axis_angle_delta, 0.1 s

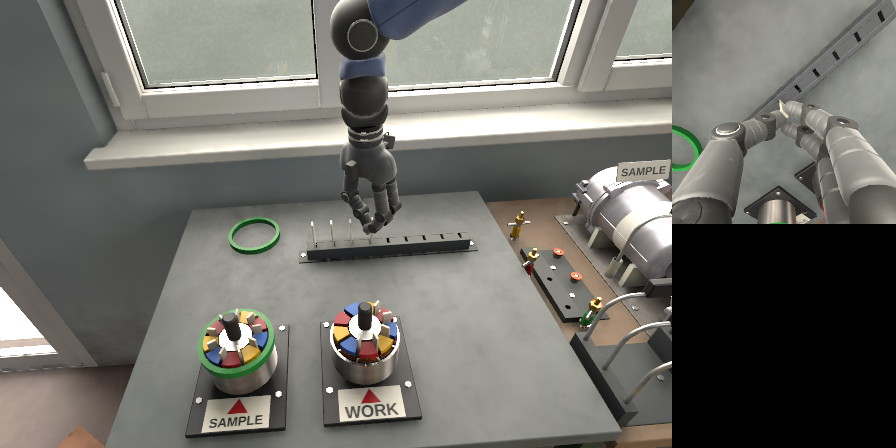R 781 -256 96, -3 -4 -100, -96 -29 4, 0, tips 0 -9 177, 15 9 178, -15 7 178. Base. Camera 281 110 593, 67 -39 -63, -53 -85 -4

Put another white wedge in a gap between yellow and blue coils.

position: 0.1 0.0 0.6; thumb: 0.0 2.2 -1.3; index: 0.0 -1.6 -0.9; middle: 0.0 -1.6 -0.9
base: 0.0 0.0 0.0
